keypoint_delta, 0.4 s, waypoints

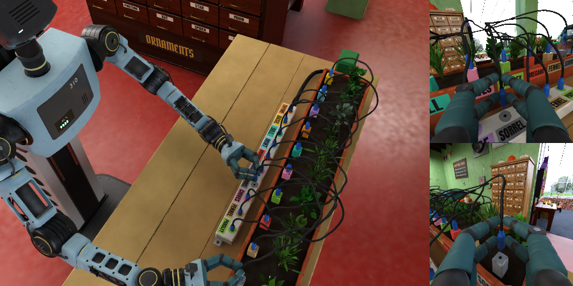R 55 1011 335, 99 -2 15, 15 -2 -99, 2, tips 19 -9 132, 19 10 132, -19 11 129, -19 -12 129. L 125 1099 687, 65 -2 -76, -75 12 -64, 2, tips 18 7 132, 19 -11 132, -19 -9 130, -19 14 130. Base. Camera 1202, 0 81 59, 100 0 0

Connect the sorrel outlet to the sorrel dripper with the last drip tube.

R501502501502500495500500504t500516492i500477488m500486494r500515494 L501505499503498503496499498t500485493i500522489m500518491r500484493 B500500500
